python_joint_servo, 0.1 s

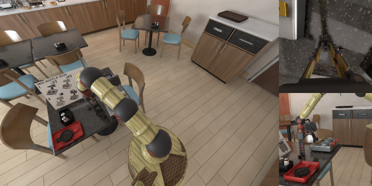R joints -6 61 -1 80 1 39 3, 739 81 787, 0 1 -100, -5 100 1, 34. Torso joints 250. Camera 34 141 1732, 41 -42 -81, -71 -70 1
arm.servo_j([-0.110, 1.070, -0.017, 1.403, 0.012, 0.676, 0.049])
arm.gripper.move(0.034)
torso.move(0.250)

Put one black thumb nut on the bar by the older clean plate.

arm.servo_j([-0.110, 1.073, -0.017, 1.399, 0.012, 0.675, 0.049])
arm.gripper.move(0.017)
